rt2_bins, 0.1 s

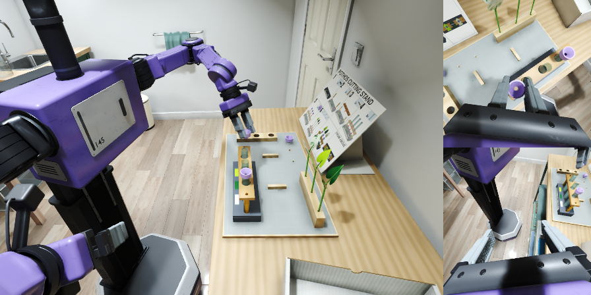R 345 -328 1107, -31 69 -66, 83 54 17, 94. L 478 208 1014, 44 -24 -86, -47 -88 0, 32. Base. Camera 642 -479 1449, -29 77 -57, 95 31 -6

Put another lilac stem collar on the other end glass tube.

0 128 128 128 128 128 128 0 129 121 124 128 128 128 189 128 128 128
